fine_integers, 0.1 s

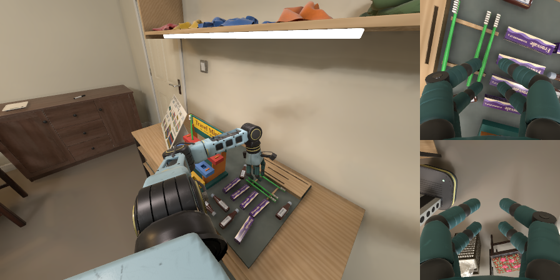R 365 -526 316, 1 -2 -100, 28 -96 2, 24, tips 19 -20 131, 19 20 131, -19 20 131, -19 -20 131. L 452 468 119, 17 -24 -96, -79 -61 1, 20, tips 19 18 131, 19 -18 131, -19 -18 131, -19 18 131. Base. Head 70 34. Camera 82 83 647, 28 78 -56, 94 -34 0
36465,-52634,31593,30919,4340,152,2392,1871,-1998,13066,1857,2014,13116,-1857,1991,13093,-1857,-2030,13056,45227,46828,11858,26682,-13157,3888,1997,1874,1803,13145,1857,-1814,13112,-1857,-1791,13069,-1857,1806,13057,0,0,0,12246,5949

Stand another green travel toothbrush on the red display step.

36446,-52640,31589,30931,4341,152,2412,1872,-2001,13063,1857,2024,13111,-1857,1992,13087,-1857,-2088,13057,47763,46241,9065,26408,-15425,2041,2048,1873,1801,13147,1857,-1821,13125,-1857,-1795,13064,-1857,1846,13049,-3,-1,-1,12241,5949
